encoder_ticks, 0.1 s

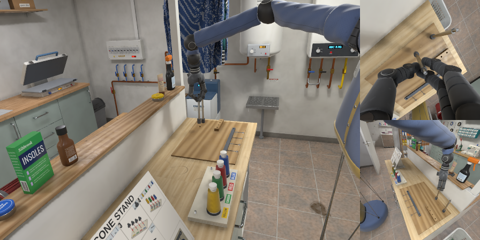R joints 107 53 -128 74 -74 10 -119, 826 -664 1092, -3 -12 -99, -66 -74 11, 0, tips 0 -11 175, 15 13 178, -15 1 174. Torso joints 891. Base. Camera 376 784 1600, 35 -85 -39, -94 -35 -7
3269,2646,591,2885,1209,2164,693,0,0,-11,175,15,13,178,-15,1,174,891,0,0,2048

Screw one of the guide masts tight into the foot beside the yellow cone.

3296,2650,588,2993,1216,2139,653,0,0,4,167,15,-6,171,-15,-4,171,890,0,0,2048
